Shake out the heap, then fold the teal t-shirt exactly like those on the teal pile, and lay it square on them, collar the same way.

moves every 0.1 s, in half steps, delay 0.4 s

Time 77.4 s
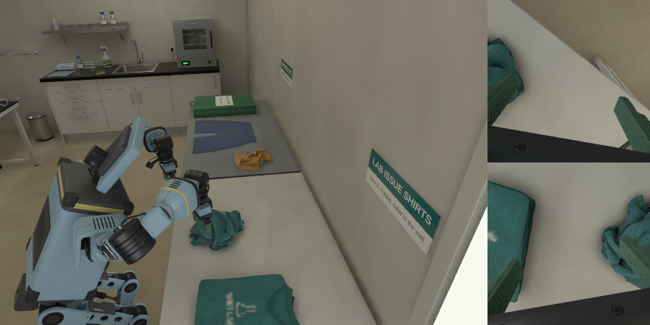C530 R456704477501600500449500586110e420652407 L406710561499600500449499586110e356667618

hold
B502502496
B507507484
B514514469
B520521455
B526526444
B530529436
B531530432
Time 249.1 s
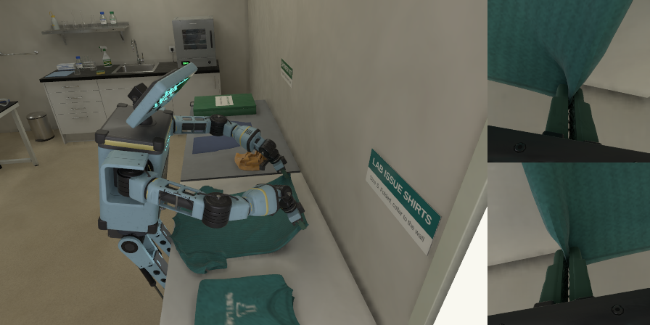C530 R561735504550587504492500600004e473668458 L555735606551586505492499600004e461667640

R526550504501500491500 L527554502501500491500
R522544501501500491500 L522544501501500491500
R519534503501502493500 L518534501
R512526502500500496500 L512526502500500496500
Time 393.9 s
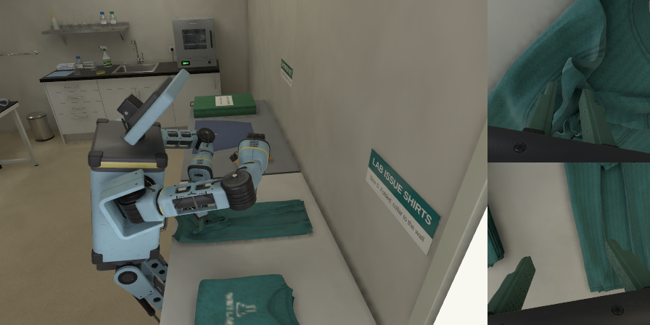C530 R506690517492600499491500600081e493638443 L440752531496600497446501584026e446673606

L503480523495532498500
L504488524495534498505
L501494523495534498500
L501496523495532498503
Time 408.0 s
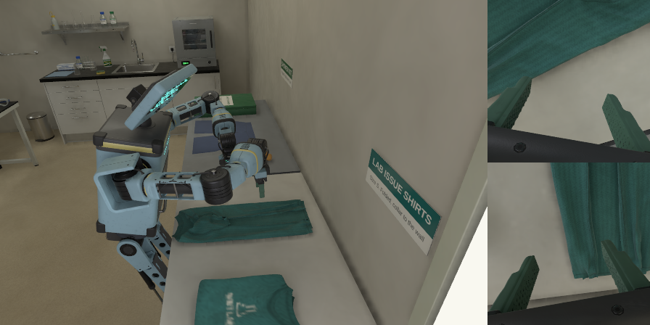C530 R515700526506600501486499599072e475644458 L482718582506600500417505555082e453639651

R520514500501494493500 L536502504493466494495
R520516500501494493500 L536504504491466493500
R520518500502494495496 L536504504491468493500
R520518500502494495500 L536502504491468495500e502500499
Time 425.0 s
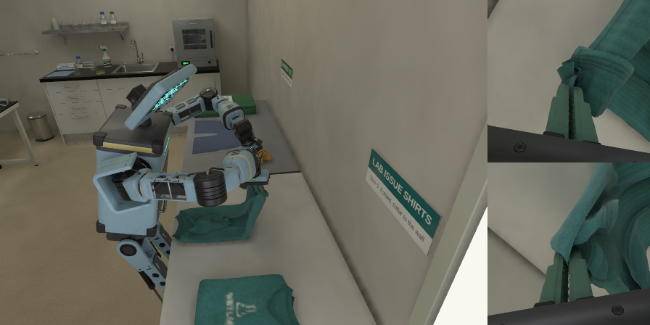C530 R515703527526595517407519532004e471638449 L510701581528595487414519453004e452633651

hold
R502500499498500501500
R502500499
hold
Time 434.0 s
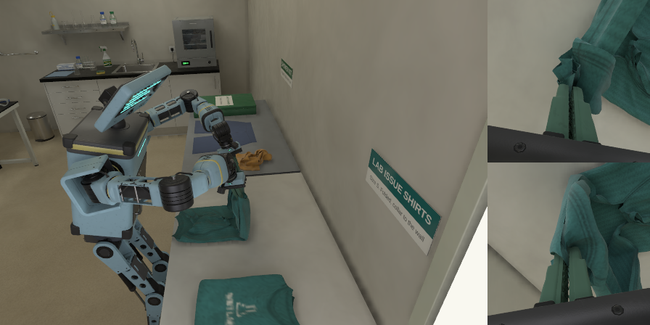C530 R490706524528594520405524522004e445640445 L485704579531594485410524463004e427635649

R445554493501498502500 L443556498499502503500
R446554495500496500500 L445554497501504502500
R447552494 L445556497502504499500
R447554494497496499500 L445558497502504499500e504530498
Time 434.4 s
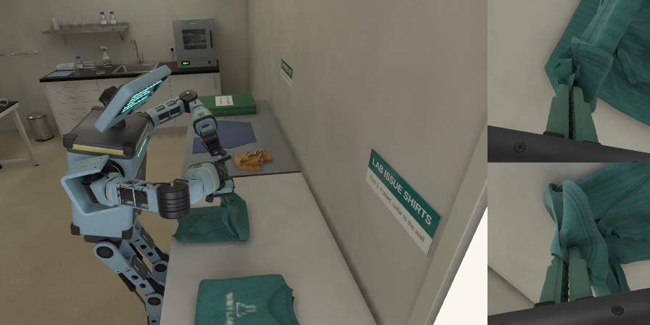C530 R477715523527594521405523520004e443643441 L471714578530594483409523464004e424637653

R450556495497496499500 L446560497502504499500e506532498
R453558496 L451562497
R455558495500498500500 L454564498503502501500
R461554495 L460558498
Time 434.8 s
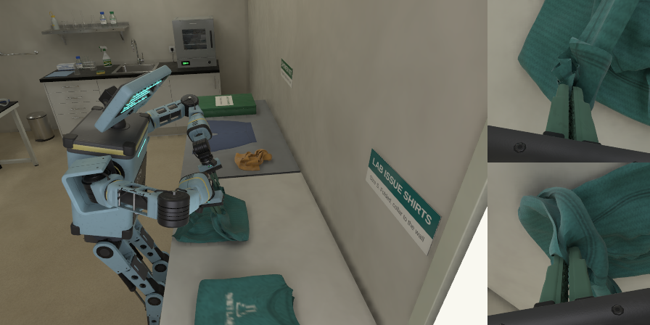C530 R466727522526594522404523518004e443650438 L459726577529594482408522467004e424644655

R468550496e501530506 L464554498
R477542497 L474546500
R484532498 L481536502
R490520498 L489522500
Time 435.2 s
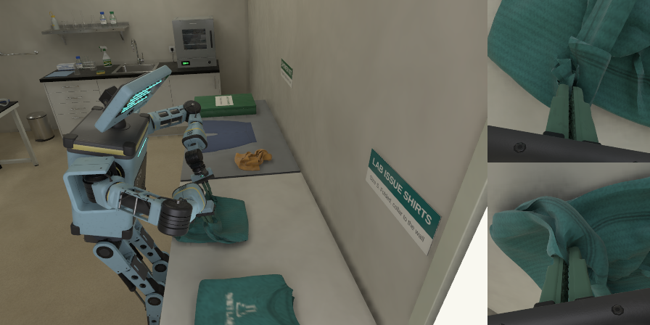C530 R455740521526594522404523516004e443658438 L449739576529594482408523469003e425653655

hold
R499502498 L499502503
Le503494497
L499502503
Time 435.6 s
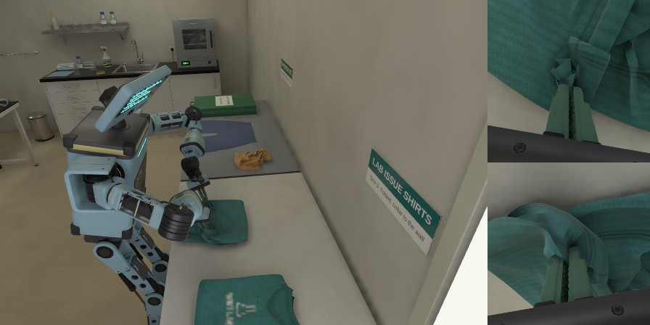C530 R451748521526594522404523516004e443664439 L443748575529594482408523469003e425661654

hold
hold
R502500499500504500500 L501500502500494500500
R502500499500512500500 L501500502500488500500
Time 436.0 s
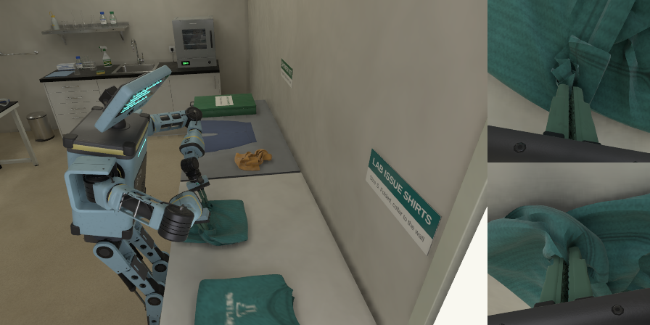C530 R450748521526594522404523516004e442665439 L443749575529594482408523469003e425661654

R500502500501520502500 L501502502498480501500
R500502500503528503500 L500502500496472502500
R502502499503532503500 L501502502495468504500
R500502500503532503500 L501502502495468504500
R498502501505532502500 L503502501494466502500e501514493
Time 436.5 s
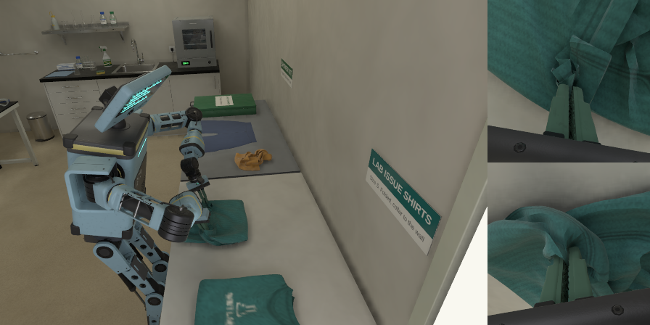C530 R451748521527594522405523520004e442666439 L443748575530594483409523465003e425662654

R500502500505532502500 L502504499494466502500
R501502502505532502500 L502502499494468502500
R501502502506532504500e501514506 L500502500494468502500
R501502502508532503500 L500502500494468501500
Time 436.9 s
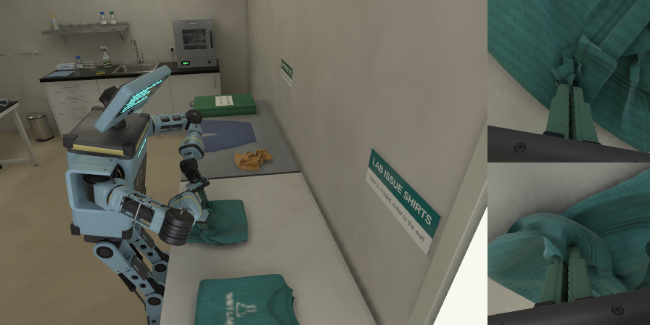C530 R451749521529594518411519541004e442670440 L444749575531594487419519444003e425666654

R500502500507532501500 L500504500494468501500
R500502500507534501500 L502504499492468501500
R501502502507534501500 L502504499492468501500
R501504502508532503500e498512505 L504502500494468501500e499512494
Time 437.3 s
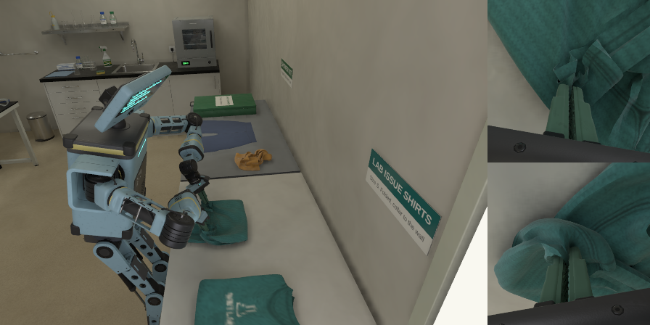C530 R450749521530594515424515563004e442674441 L444749575532594490436515425003e425670653

R501504502508532503500 L504504498494468501500
R501504502507530501500 L504504498492470501500
R501504502505526502500 L502506499493474503500
R501502502505520502500 L503502501496480500500
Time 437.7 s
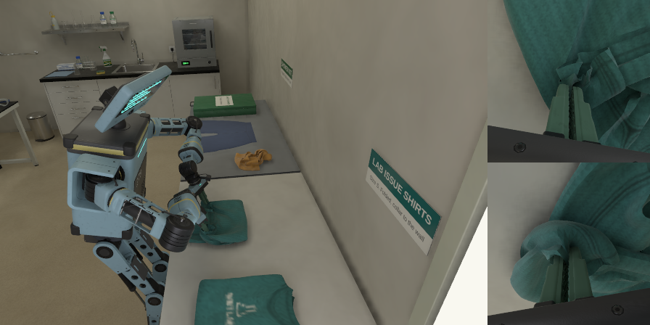C530 R451750521532594512442510581004e441678442 L444750575534594493456509411003e423675652

R502502499504516500500 L500502500497484499500
R502502499 L499502498498490501500
L502500499
R500500500500502500500
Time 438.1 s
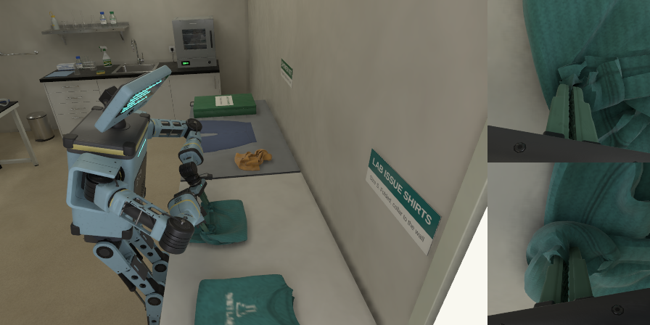C530 R451751522533594509461505592004e440681443 L445751575534594496477504403003e423678651

hold
hold
hold
hold
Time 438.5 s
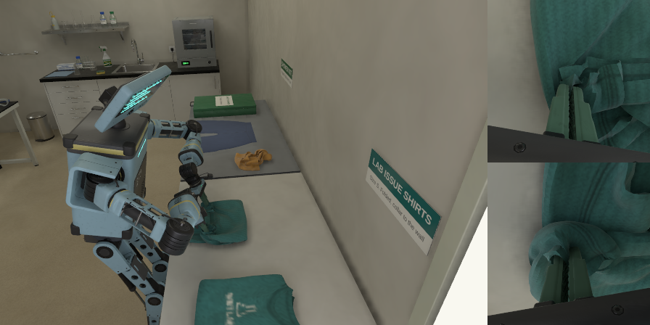C530 R451751522533594509468503595004e439683443 L445751575534594497485503401003e423679651

L501498502
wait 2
R500500500500500500510 L500500500500500500510
R500500500500500500508 L500500500500500500508
R500500500500500500513 L500500500500500500514
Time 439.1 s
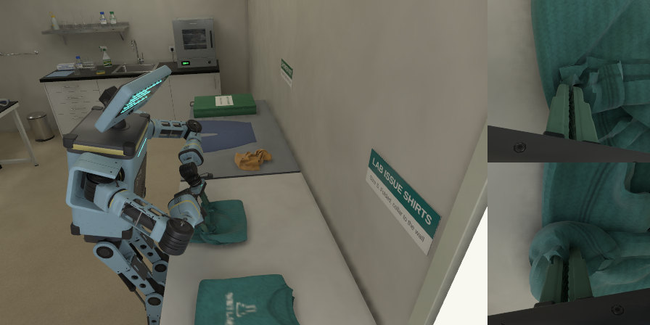C530 R451751522533594509468503595004e439683443 L445751575534594497485503401003e423679651

hold
hold
hold
R500500500500500500512 L500500500500500500512
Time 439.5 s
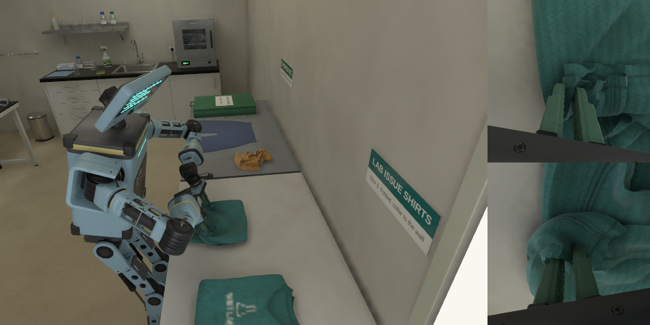C530 R451751522533594509468503595012e439683443 L445751575534594497485503401014e423679651

hold
hold
hold
R496488500501500502500 L497490499
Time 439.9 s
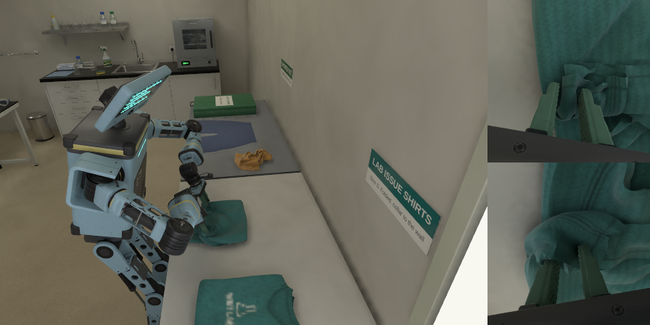C530 R451751522533594509468503595030e439683443 L445751575534594497485503401030e423679651

R494476501502502504500 L493476499499498503500e505484502
R494462501501506506503 L494460496498494505503e507474501
R494452502498508510512 L496452495498492510512e511472500
R501450506497508514500 L504448494498492516500e514468496
R504458509497510519503 L510454493500490520503e514470492
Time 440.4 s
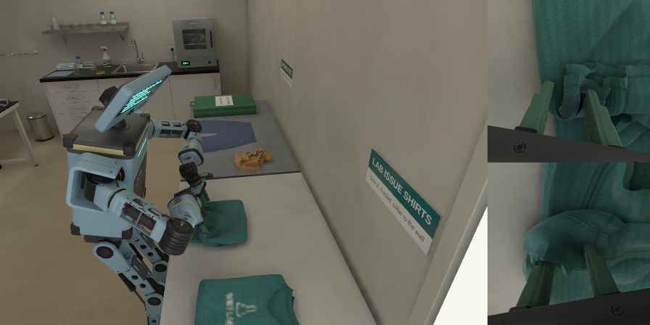C530 R451750522533594509468502595035e439682443 L445750575534594497485503401035e423679651

R508466508496508517500 L515464494499492518500
R504480505497506514500 L509480496499494513500
L504492498
L502496499501500502500
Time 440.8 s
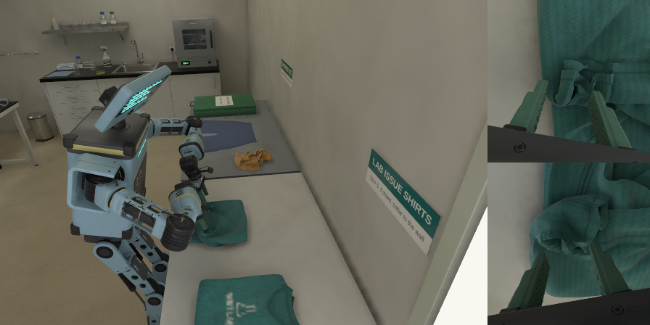C530 R450740522526596507473500596047e442678443 L444741574527596498490500401047e425673651

hold
hold
R500500500499492503500 L500500500501506502500
R503500501498484505500 L502500499500514504500
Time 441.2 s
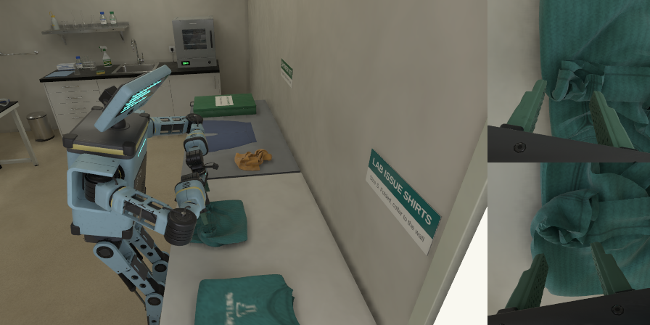C530 R451735524517598504478500598050e443674445 L447735573517598498495499400050e426669650

R505500502499478507500 L504500498499522509500
R503500503498470510500 L506502499500528511500
R503502503498466512500e505484502 L506502498499530509500
R506502504498468512500 L504502498499530509500
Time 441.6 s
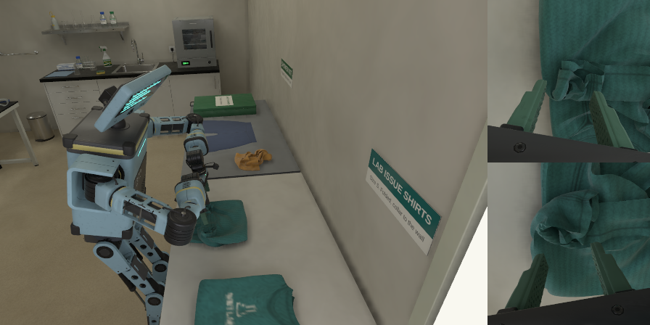C530 R451735524516599504476500597050e443674445 L447735573516599498493500400050e427669650

R506500504498468512500 L504502498498530512500
R503500503500466511500 L506502499498532510500
R503502503500466511500 L506504499498532510500
R505502502500468511500 L504504498498530510500
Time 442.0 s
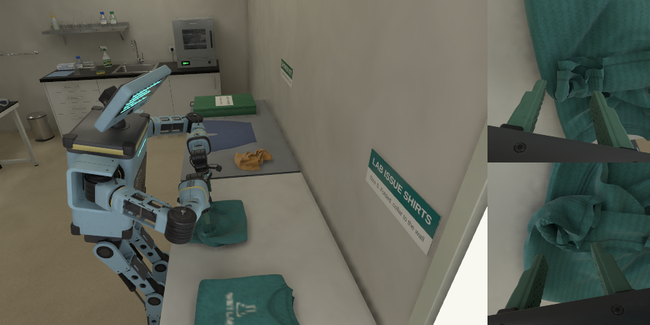C530 R452735524508600506456498590050e444672445 L448735573509599496473498404050e427668650

R505502502502468510500 L504504498497530508500
R505502502503468507500 L504504500497532508500e505494496
R503502503503466507500 L504504500495532509500
R503502503504466509500 L506504499494532507500
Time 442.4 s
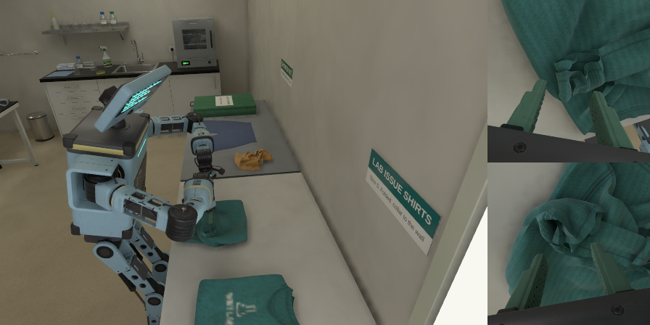C530 R453736525498600506435494575050e445671446 L449736573500600493451494413050e427667649

R504504505504468509500 L506506499494532507500
R503504503506468508500 L506506499492532508500
R505506502506466508500 L506508499492532508500
R505508502507468510500 L504512500492530508500
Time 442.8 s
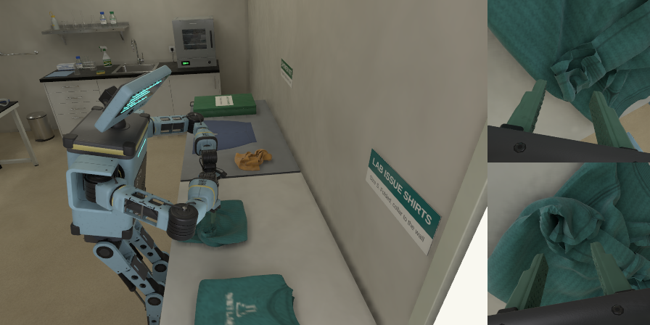C530 R454736526490599507418488556050e445671448 L450737572491599491432488427050e428667648

R503510503507468510500 L504514500492530508500
R503512503508468508500e503502512 L504514500492532508500
R503514503508468509500 L504516500491532508500
R503514501508468509500 L504518500490530507500
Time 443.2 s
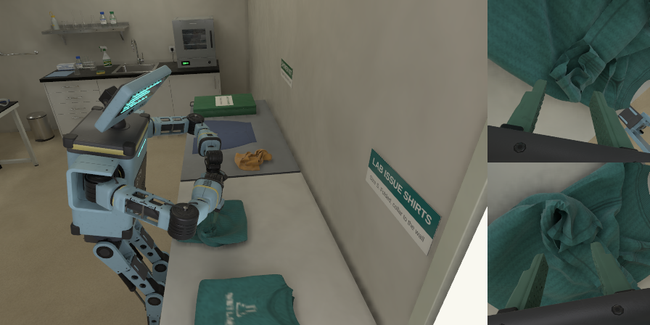C530 R455737526482598508408480533050e446672449 L451738572483598489418480447050e429668647

R503516501506470508500 L504518500492528506500
R503512503506476508500 L504514500492524506500
R503510501507482506500 L504512500493518505500
R500508500506486504500 L502508499494514502500
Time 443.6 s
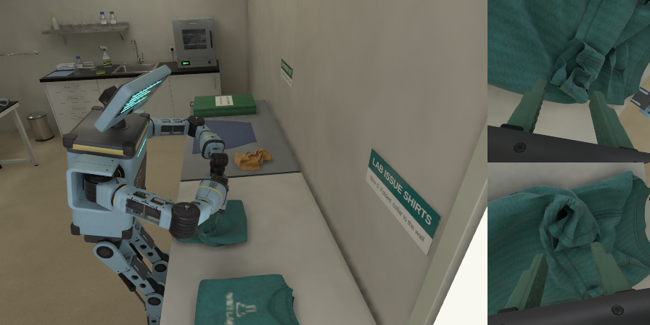C530 R456740527473596508404472508050e446673452 L452741572474596488409472470050e429671645

L502504499
R500500500500498500500 L500502500500502500500
L500500500
hold
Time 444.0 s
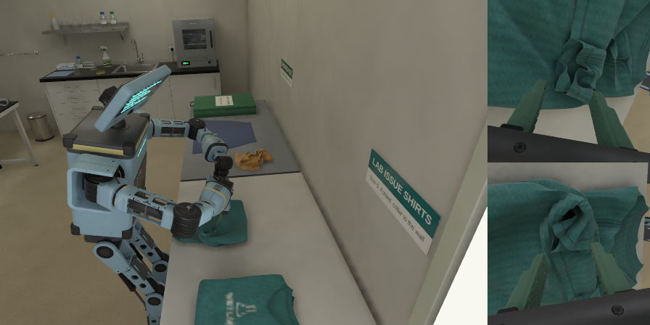C530 R456743527466594507406467489050e446676454 L453745573467594487407466489050e430674642

R500502500
R499506503 L498506501
R497512503 L497512499
R495520504 L496520500
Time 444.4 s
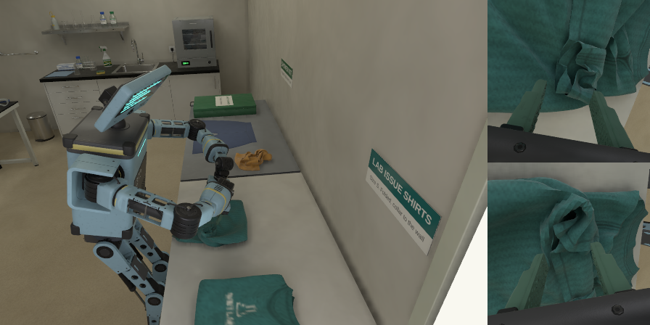C530 R456743527465593507407466485050e446676455 L453745572467593487406466492050e430674642

R493526505 L493526499
R492528506 L490530498
R492526506 L491528499
R494520502 L494520501
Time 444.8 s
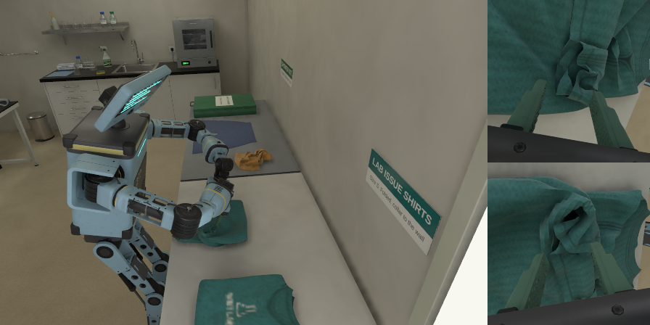C530 R456745528465593507407466485050e446677455 L453747572467593487406466492050e430675642

R496514502 L496512500
L497506499
R498502501
hold
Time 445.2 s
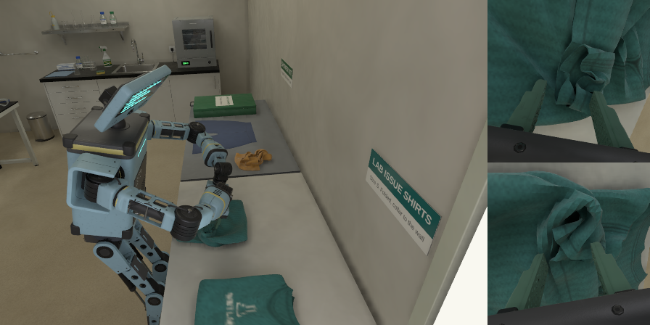C530 R454751529465593507407466485050e445680457 L451753572467593487406466492050e429678641

hold
R503500501500500500490 L500502500500500500490
R503502501500500500480 L500502500500500500490
R503502501 L502502499500500500490
R503504501500500500490 L502502499500500500490
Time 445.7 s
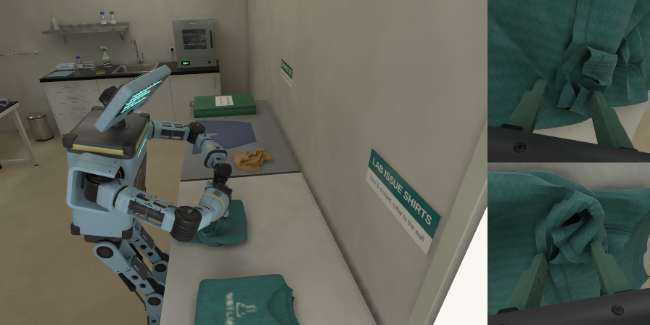C530 R453752529465593507407466485050e445681457 L450754572467593487406466492050e429679641

L500504500500500500490
R502502499500500500490 L500504500500500500490
R504502500 L500502500500500500490
R504502500500500500495 L500502500500500500490
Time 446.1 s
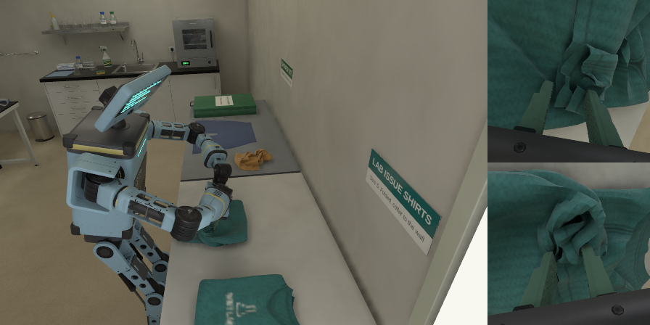C530 R454752529465593507407466485030e445681457 L451755572467593487406466492036e429679641

R503502501500500500495 L500502500500500500492
R502504499 L500502500500500500495
L500502500
hold
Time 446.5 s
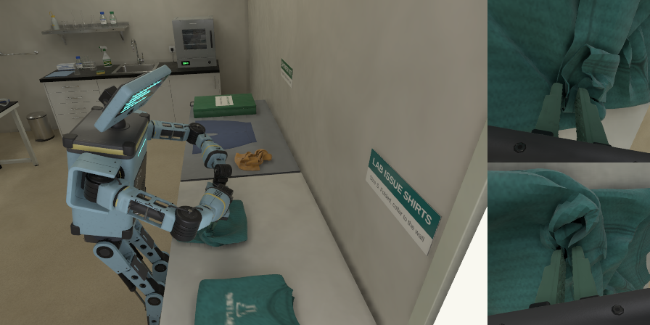C530 R455753529465593507407466485010e445682458 L451755572467593487406466492016e429679641

hold
hold
hold
R498492501499500498500 L498492501499500498500
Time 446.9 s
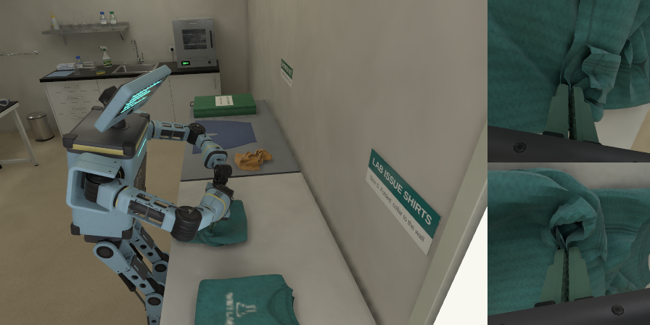C530 R455754529465593507407466485003e445682458 L451756572467593487406466492004e429679641

R496482500500500496500 L496482500500500496500
R494472496501502493500e504478483 L494470501501498493500
R491466495501502491500 L492464501501498491500
R491464495501500491500 L492460501501500491500e499470518
R490466496501500493500 L492462501501500493500
R494472496499502494500 L494470501501500493500
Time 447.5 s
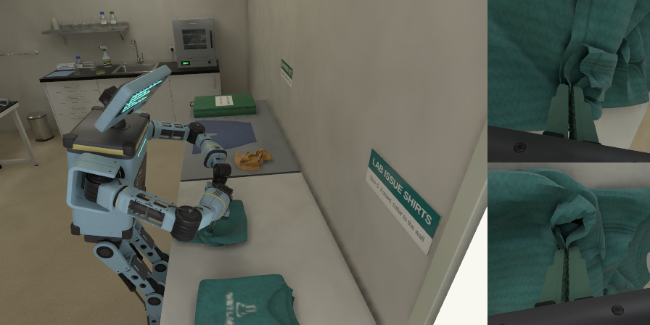C530 R455752529467594507407468485003e445681457 L450754572468594487406467492004e429678642

R495482498500500496500 L496482500
R497492499 L498490501
hold
hold
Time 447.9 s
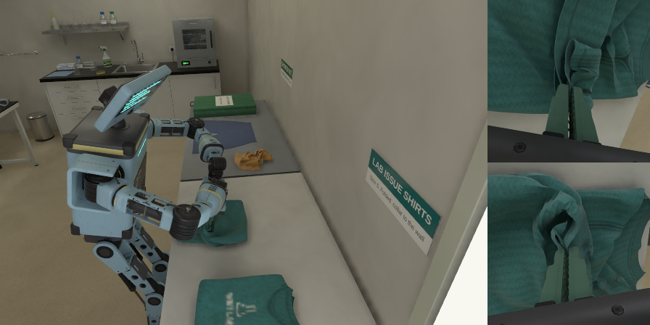C530 R453744528473596508404474486003e446676452 L448745572475596488404473491004e428673646

hold
hold
R499486498499500498500 L500486500499498498500
R497472497499502494500 L498470501499498494500
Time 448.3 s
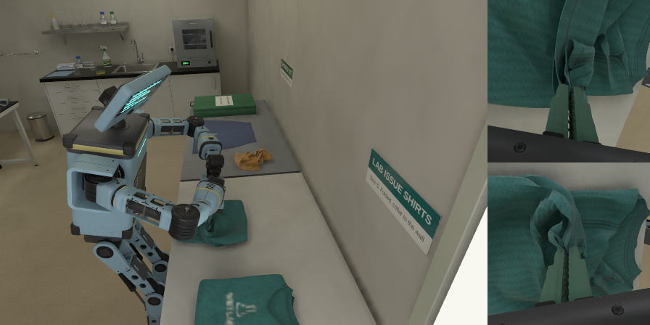C530 R452742528475596508404476486003e446675451 L448743572476596488404475491004e428671647

R491458495502502488500 L491454504500500489500
R484450494501500487500 L482444503502500488500
R476448490502502484500 L476442504504498483500
R469454489501502482500 L467448503505498481500
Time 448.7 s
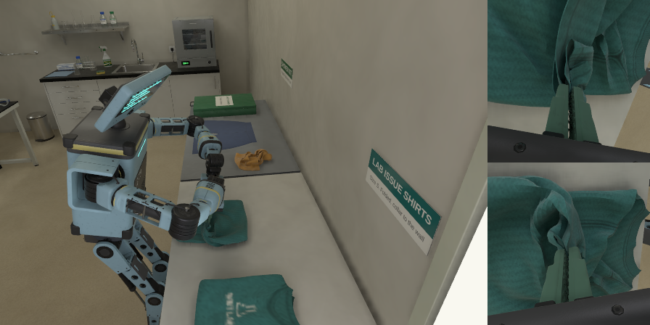C530 R452739528476597508404477486003e446674451 L448741572478597488403476491004e428671647

R460462489500502480500 L455458502505498481500
R451472488498502479500e500476489 L451470501505498481500
R448496490498502481500e501490497 L448496500504498483500
R449522493499500483500 L449522498505498485500
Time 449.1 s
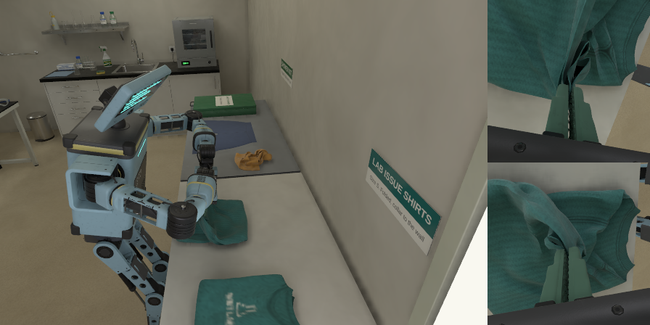C530 R448729526487599509401489487003e445668446 L443729573489599489401488490004e426664652

R456542495499500487500 L455542497503498488500e503522492
R464548496500502489500 L462550497503500488500
R466552497500502489500 L464554498502500490500
R464552498501500491500 L464554498501498491500
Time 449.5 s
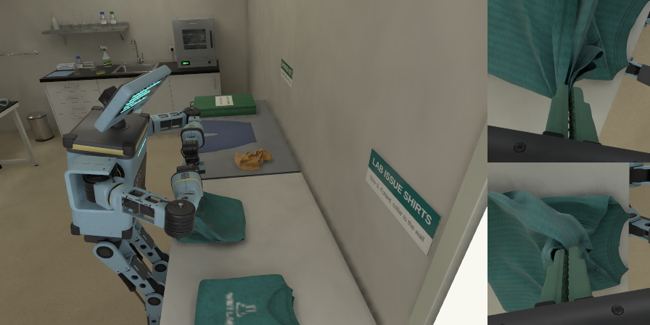C530 R437725524502600508401503489003e445664444 L432725573503600492401502488004e425661654

R471548497501500491500 L471550497501498491500
R478542499501500493500 L475544498501500493500
R484532498500500496500 L482536499502500495500
R488524498500500496500 L489526500
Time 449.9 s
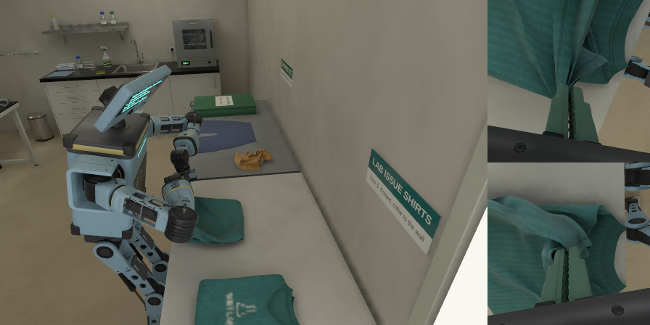C530 R429736523511599508401512489003e444672446 L424736573512599494401511487004e425668652

R494514501 L494514501499500498500
L498504501
hold
hold
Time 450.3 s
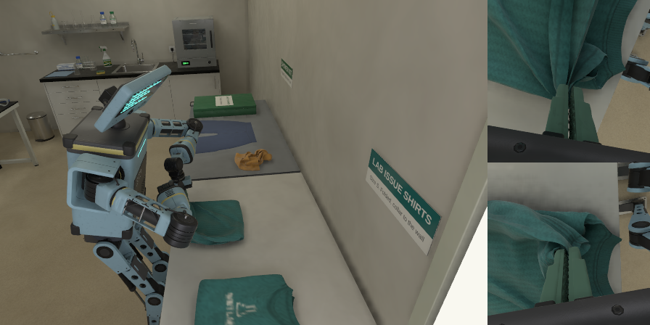C530 R424745523516598508402517489003e443679447 L419745572517598495402516487004e424676650

hold
hold
R495514498 L494516501
R490528498501500502500 L487530501501500502500e499516494
R488534497 L485536500e498518494
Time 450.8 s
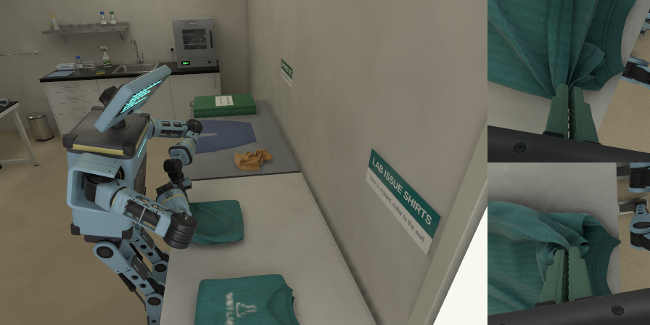C530 R423746523517598508402518489003e442681448 L419746572518598494402517487004e424678650

R490530496499500503500 L487532499501500502500
R493516499 L491520499
R497506499
hold
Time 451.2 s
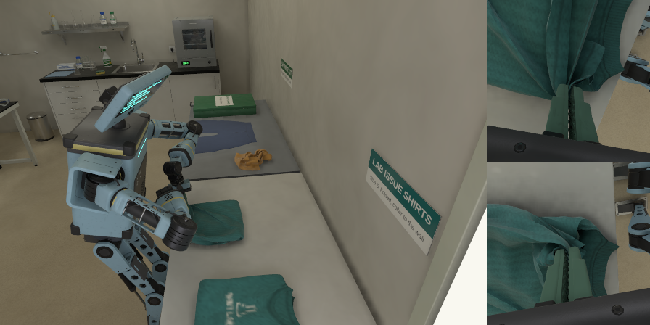C530 R422750522516598508402517489003e441683448 L417751572517598495402516487004e424680649

hold
R500500500500500500508 L500500500500500500508
hold
hold
hold
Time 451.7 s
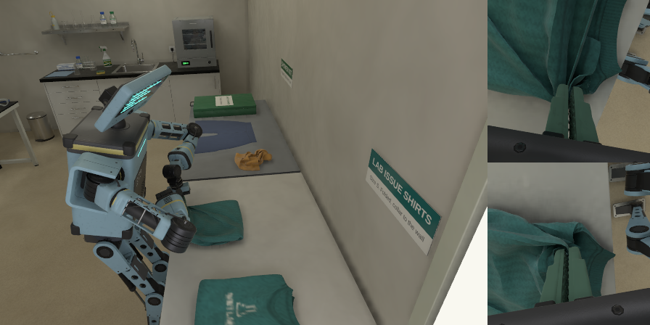C530 R421753522515599508402516489003e440685448 L415754572516599495402515487004e423682649

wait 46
R500500500500500500512 L500500500500500500511
hold
hold
hold
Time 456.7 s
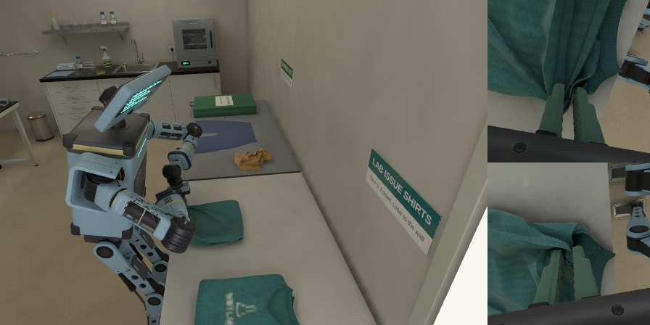C530 R421753522515599508402516489011e440685448 L415754572516599495402515487012e423682649

R500500500500500500512 L500500500500500500512
hold
hold
hold
